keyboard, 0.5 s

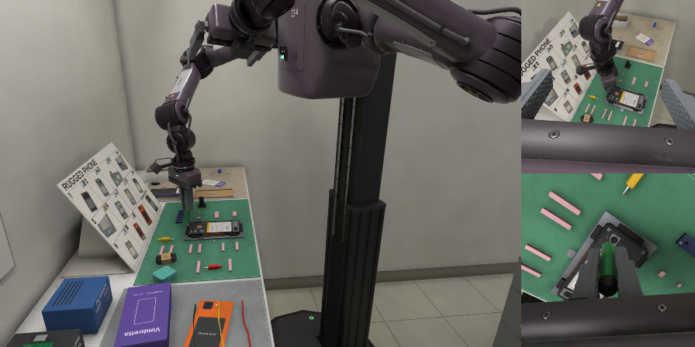R -229 446 947, 0 100 0, -72 1 70, 14. L -74 5 701, -42 45 79, 90 13 41, 110. Base. Camera 562, 0 34 94, 100 0 0

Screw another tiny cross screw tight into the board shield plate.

R> d2 r1 q55 x14
